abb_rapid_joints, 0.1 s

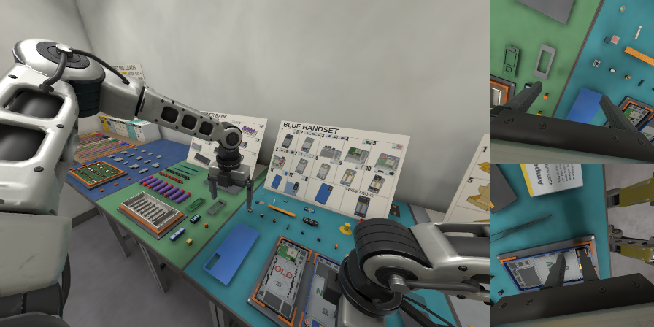R joints 106 20 -112 121 -85 68 7, 314 -38 28, 0 0 -100, -100 1 0, 27. L joints -45 137 30 101 120 -62 42, 448 289 85, 0 0 -100, 15 -99 0, 110. Torso joints 319. Base. Camera 119 46 421, 77 45 -46, 50 -87 0
T_ROB_R: MoveAbsJ [105.5,20.0,-112.3,120.7,-85.4,68.4,7.5], vmax, fine, tool0;
T_ROB_R: g_MoveTo 27.0;
T_ROB_L: MoveAbsJ [-45.2,137.4,29.8,100.5,120.0,-62.3,41.9], vmax, fine, tool0;
T_ROB_L: g_MoveTo 110.0;
Set_torso [318.7];
Set_base [0.0,0.0,0.0];

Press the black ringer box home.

T_ROB_R: MoveAbsJ [106.4,20.2,-111.5,120.9,-84.5,69.1,7.4], vmax, fine, tool0;
T_ROB_L: MoveAbsJ [-45.0,137.3,29.8,100.6,120.0,-62.4,42.0], vmax, fine, tool0;
Set_base [-0.2,0.0,0.0];
